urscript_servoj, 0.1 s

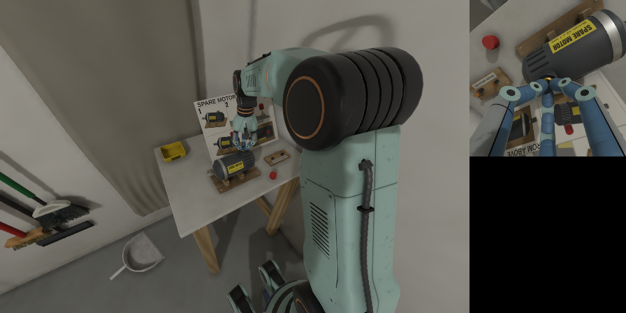R joints 17 12 87 3 70 -45, 459 -134 146, -1 0 -100, 89 46 -1, 5, tips 0 -8 147, 9 6 148, -10 6 147. Torso joints 153. Base. Head -32 43. Camera 52 166 558, 62 -39 -68, -53 -85 0
servoj([0.2948, 0.2047, 1.5256, 0.0555, 1.2301, -0.7914])
rq_move(247)
set_thumb([0.000, -0.008, 0.147])
set_index([0.009, 0.006, 0.148])
set_middle([-0.010, 0.006, 0.147])
set_torso([0.153])
set_base([0.000, 0.000, 0.0000])
set_head([-0.5598, 0.7506])

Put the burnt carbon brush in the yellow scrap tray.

servoj([0.2962, 0.2018, 1.5208, 0.0553, 1.2378, -0.7923])
rq_move(255)
set_thumb([0.000, -0.003, 0.145])
set_index([0.001, 0.001, 0.144])
set_middle([-0.005, 0.003, 0.144])
set_base([0.000, 0.000, 0.0003])
